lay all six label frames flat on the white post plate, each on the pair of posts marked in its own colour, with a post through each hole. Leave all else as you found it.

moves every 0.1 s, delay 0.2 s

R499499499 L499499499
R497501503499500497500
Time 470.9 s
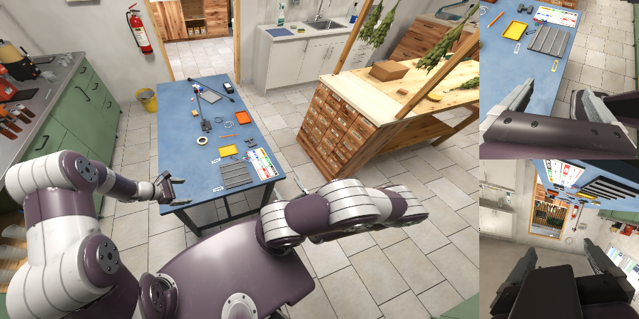C553 R551665337464507593416542465094e595596284 L440669332558573535543508410094e417563286

R494503510497500493500
R490505518495499489500
R487507523493499484460
R484509527491498479460 L499500500
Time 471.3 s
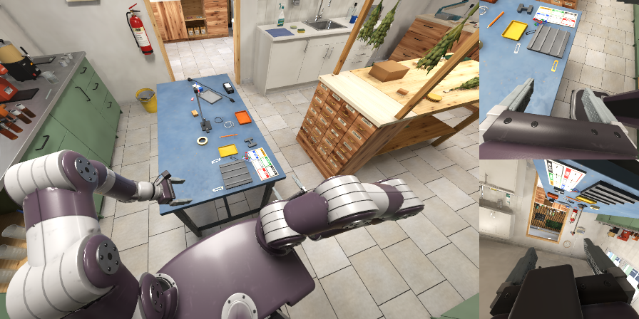C553 R549666341465513593420547463094e594595288 L440669332558573535544508410094e417563286

R483511529489496475460
R483511528488493473469
R483510527488491472500
R484509526489489472500
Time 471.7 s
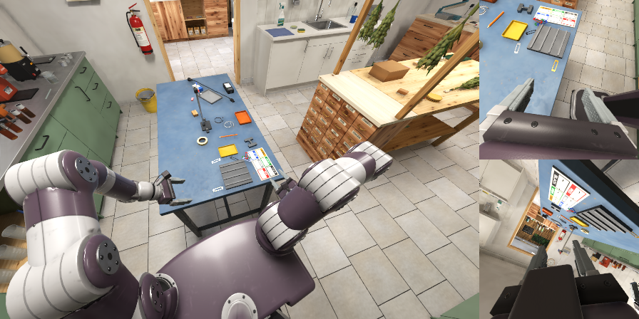C553 R543671353468537587441564451037e582586310 L440669331558573535544508410094e417563286

R485509524489487473500
R486508523490486474500
R486507524490484474500
R486507523490482475500
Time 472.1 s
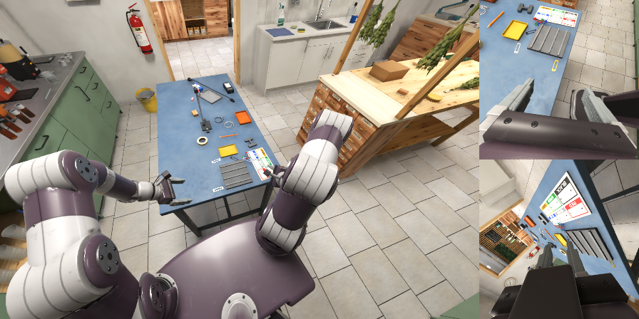C553 R538676363473561575475571434030e558572326 L440669331558573535544508410094e418563286

R486507524491480476500
R486508524492478477500
R486508525492477478500
R485508526493475478500
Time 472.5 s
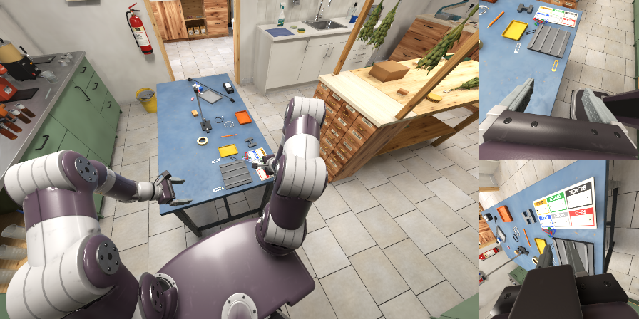C553 R531680376483581556527559424030e541565332 L440669331558573535544508410094e418563286

R485508527495474479500
R484508528496473480500
R483508530497473481500
R482509534498472481500
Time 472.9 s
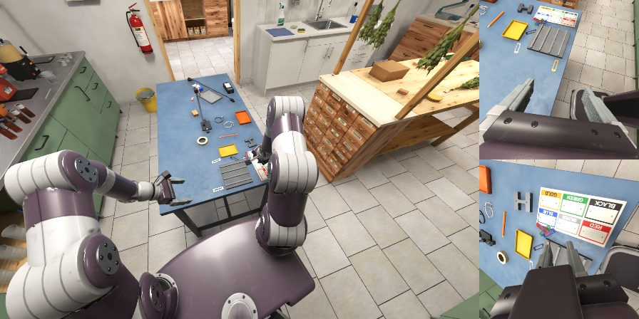C553 R525685388492590543571536439030e530567337 L441669331558573535544508410094e418563286

R482511536500471482500
R482512537501473483500
R483512536502477485500
R486512530503482489500
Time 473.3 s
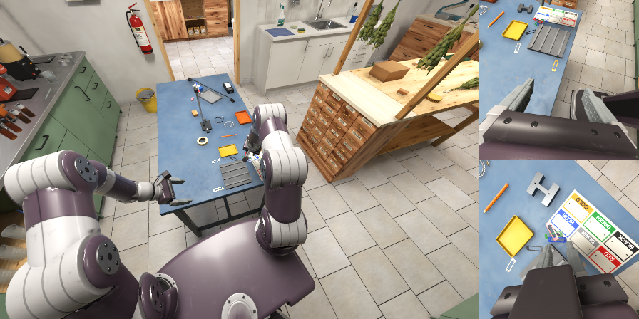C553 R517690404500592538597510476030e522577343 L441669331558573535544508410094e418563286

R490512521503487493500
R495511513502492496500
R499511506502496498500
R500507502502498500500
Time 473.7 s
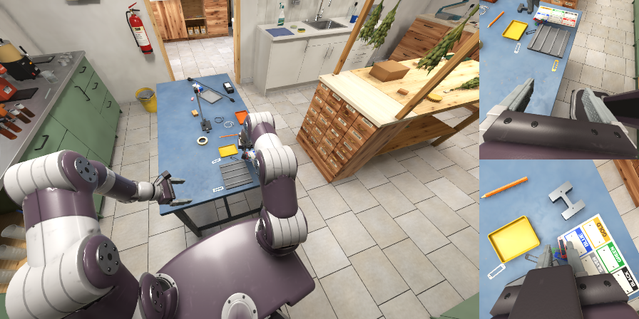C553 R511696416505591540600495501030e516589348 L441669331558573535544508410094e418563285

hold
hold
hold
hold
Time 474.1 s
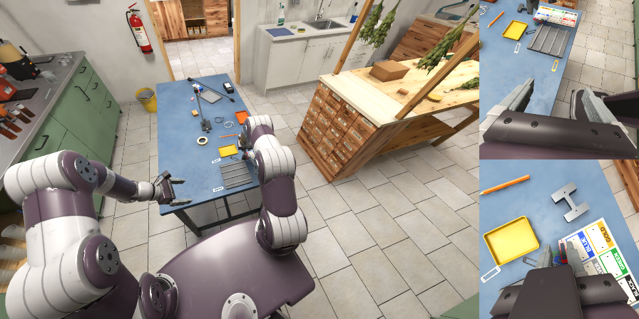C553 R511699417504591542600494504030e516593349 L441669331558573535544508410094e418563285

hold
hold
R500498498
hold
R500499498
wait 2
R503512499500500499492
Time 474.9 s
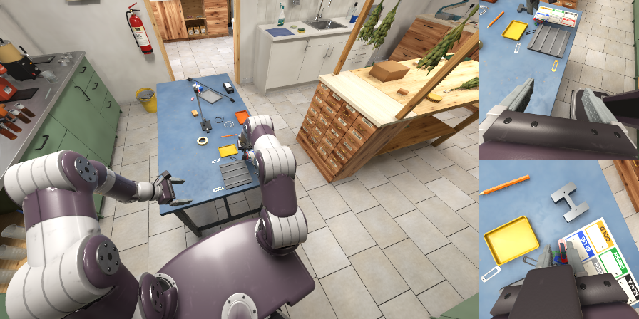C553 R511699417504591542600494504030e516592349 L441669331558573535544508410094e418563286

R505525499
R505524499499500499500
R503515499
R501508498
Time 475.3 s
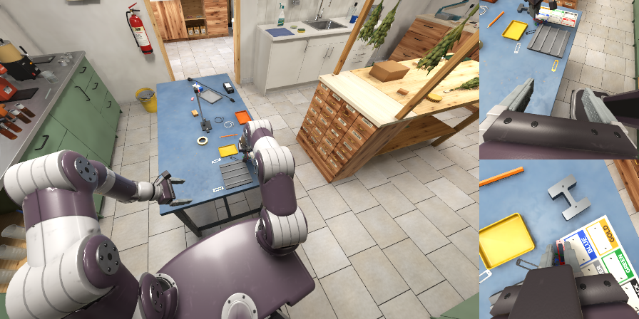C553 R512706417505591541600493504022e516598350 L441669331558573535544508410094e418563286

R500505498501500500500
hold
hold
hold
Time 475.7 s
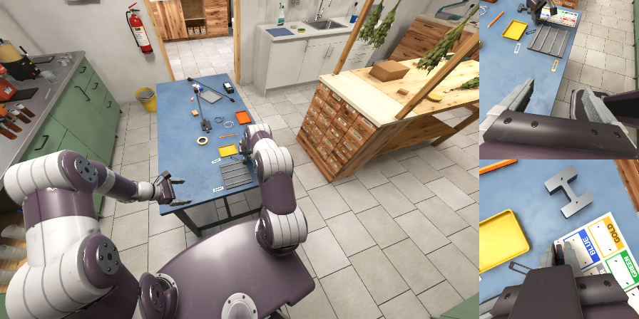C553 R513710417505591541600493504022e517603350 L441669331558573535544508410094e418563286

R500499499500500500491
hold
hold
hold
hold
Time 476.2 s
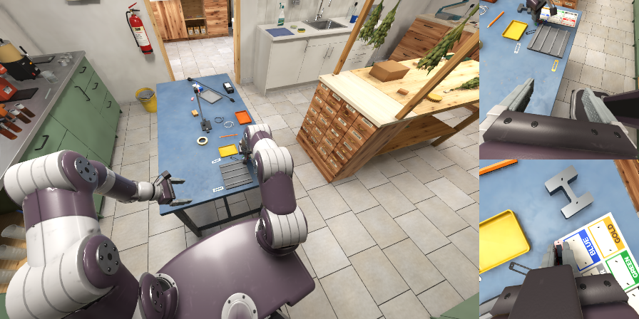C553 R513710417505591541600493504016e517603350 L441669331558573535544508410094e418563285

hold
R500491498
R501483496
R504478490500499500500
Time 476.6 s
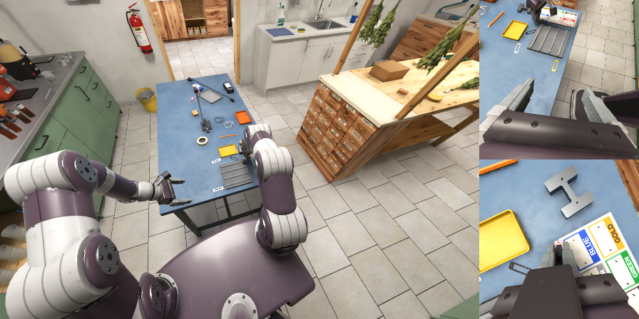C553 R513709417505591541600493504016e517603350 L441669331558573535544508410094e418563285

R508476484499497500500
R515478475498495500500
R520482466497493500500
R525487460498490501500
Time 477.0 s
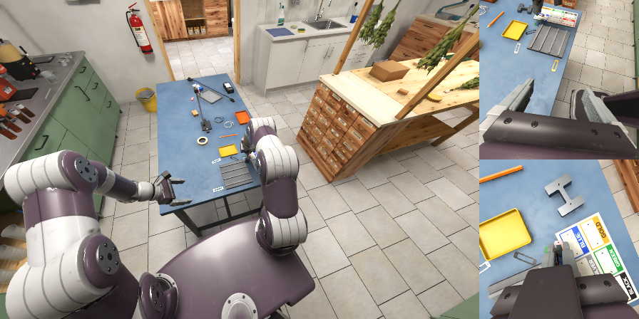C553 R515700412504591541599493507016e518593348 L441669331558573535543508410094e418563286

R527492456499489502500
R527498455500489503500
R527504456500489503500e527496480 Le500500501
R522511465501491502500e523506483 Le500500502
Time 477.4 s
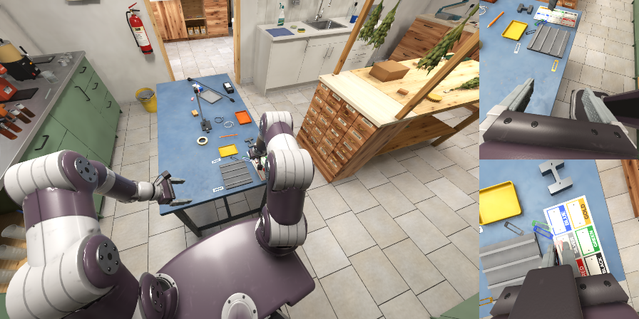C553 R525695398497592540598495520016e527582340 L441669331559573535543508410094e418563286

R515516474501493502500e517512490 Le500500502
R509517485501496501500
R504516493
R501512497
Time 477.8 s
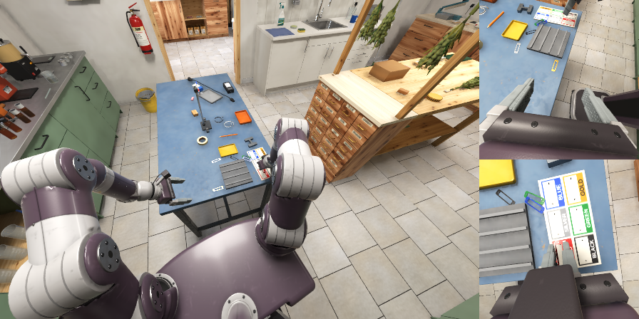C553 R534699382487591540594498534016e537582333 L440668331558573535544508410094e417562286

R501508498500500500500
R501504498
hold
hold
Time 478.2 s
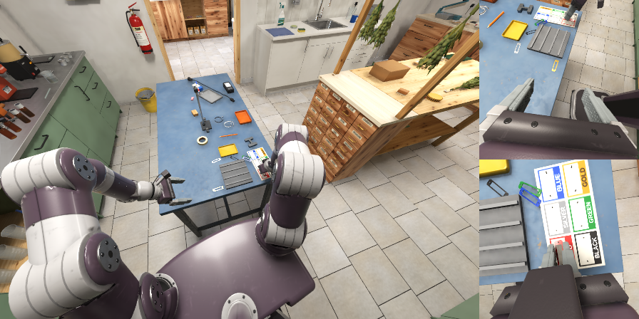C553 R535705381486590540594499535016e538587333 L441668331558573535544508410094e418562286

R499503499
R498506498
R499505498
R499502499
R500500499
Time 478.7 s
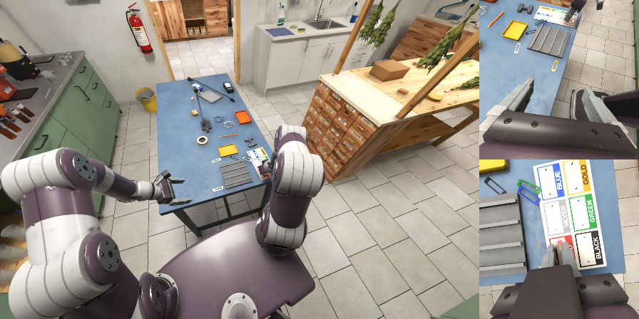C553 R535706381486590540594499535016e538589333 L440668331558573535544508410094e418562286

R500499499
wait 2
R500500499
R500501500
R500501500
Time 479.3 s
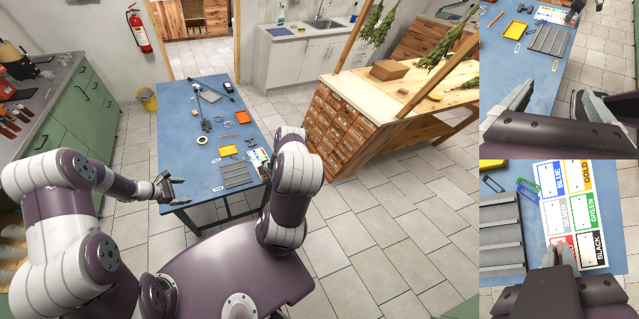C553 R535707381486590540594499535016e538590333 L440668331558573535544508410094e418562286

R500501499
hold
hold
hold
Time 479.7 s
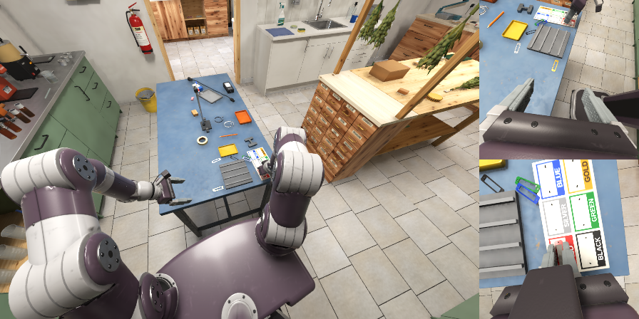C553 R535708381486590540594499535016e538591333 L440668331558573535544508410094e418562286

R500499499500500501510
R500499499500500501508
hold
hold
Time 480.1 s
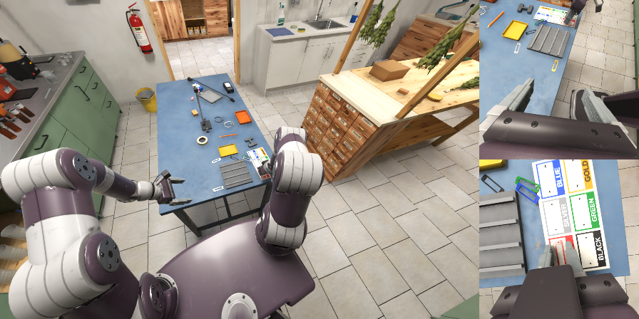C553 R535708381486590540594499535026e539591333 L440668331558573535544508410094e418562286

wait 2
R499492499
R499484500
R495477502499504502500
R490474508498510504540
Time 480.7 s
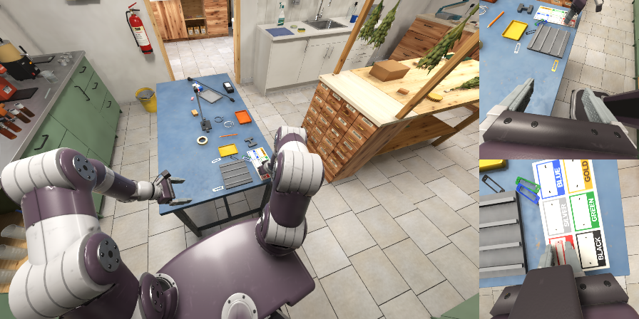C553 R534707381486590540594499535024e539590333 L440668331558573535544508410094e417562286

R482478517496517505540
R476484525495523505531
R473491531496528501500
R472497532497530496500
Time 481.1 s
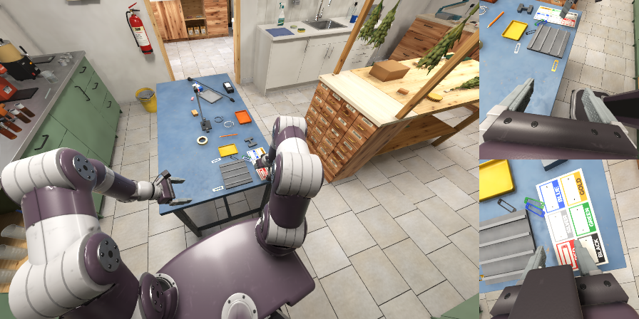C553 R532698384487591540597504524057e535581336 L440668331558573535543508410094e417562286

R473501529499528493500
R476503525501524491500
R483505520503518492500
R488507516504512494500e481523508
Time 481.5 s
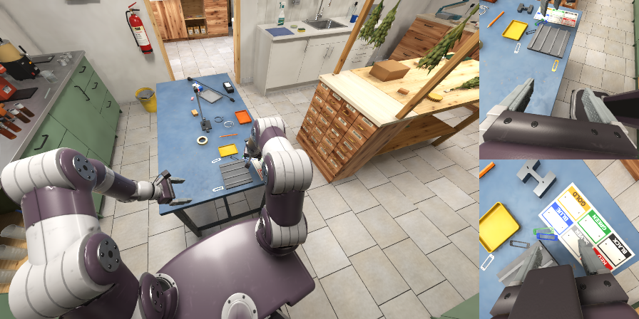C553 R519696399508593536597501476073e520587336 L441668331558573535544508410094e418562286

R494509510503507496500e489517508 Le499501502
R499509505
R501505501
R501500500501500500500
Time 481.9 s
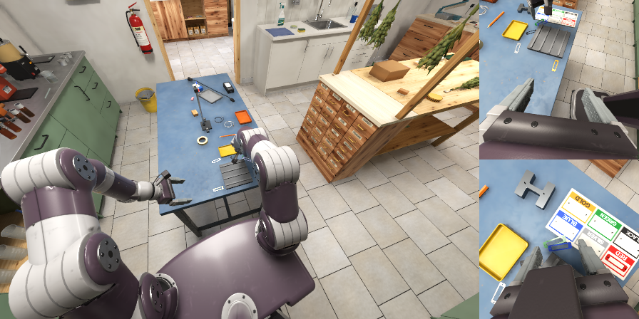C553 R513700407525590536589493456073e512598339 L441668331558573535544508410094e418562286

R500499499
hold
R500501499500500500492
R501507500501499499500
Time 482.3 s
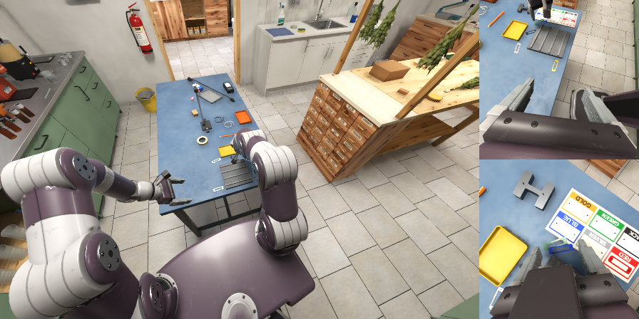C553 R513701408525590537589493455073e511600339 L441668331558573535544508410094e418562286

R502514501503498498500
R502515501
R502512501
R502508501
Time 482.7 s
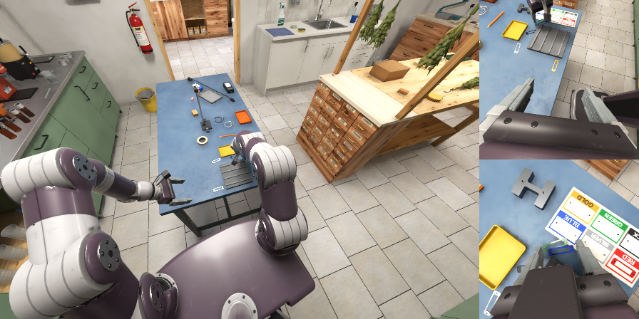C553 R514705408526589538590492457065e511604339 L441668331558573535544508410094e418562286

R501505500
hold
hold
hold
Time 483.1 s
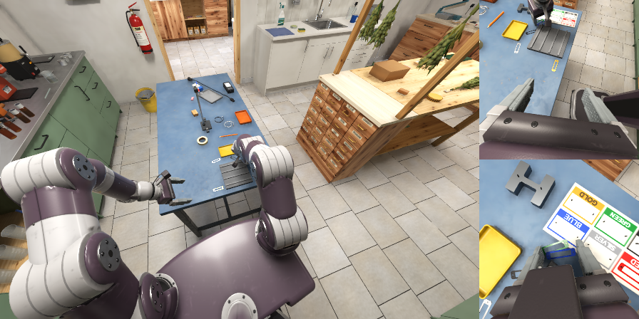C553 R514709409526588539590492457065e511608340 L441668331558573535544508410094e418562286

R500500498500500500491
hold
hold
hold
